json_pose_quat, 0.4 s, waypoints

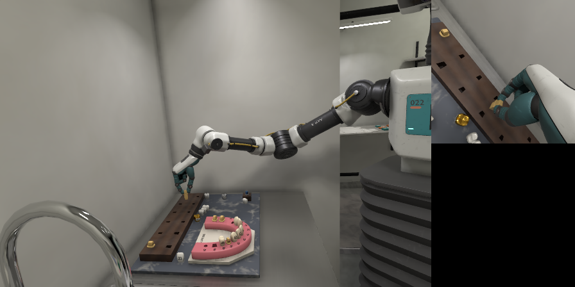R 489 -610 131, 0 0 -100, 92 -40 0, 0, tips 15 37 125, 16 58 125, 7 45 63, -10 42 56, -21 41 51. Base. Camera 891 244 486, -54 -82 -19, -82 56 -9
{"arm": {"position": [0.489, -0.610, 0.131], "rotation": [0.002, 0.837, 0.547, -0.001], "gripper": 0.000, "thumb": [0.015, 0.037, 0.125], "index": [0.016, 0.058, 0.125], "middle": [0.007, 0.045, 0.063], "ring": [-0.010, 0.042, 0.056], "little": [-0.021, 0.041, 0.051]}, "base": [0.000, 0.000, 0.000]}

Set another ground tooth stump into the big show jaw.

{"arm": {"position": [0.486, -0.611, 0.131], "rotation": [-0.001, 0.839, 0.545, 0.002], "thumb": [0.016, 0.048, 0.121], "index": [0.018, 0.048, 0.122], "ring": [-0.010, 0.043, 0.056], "little": [-0.021, 0.042, 0.050]}, "base": [0.015, 0.019, -0.064]}
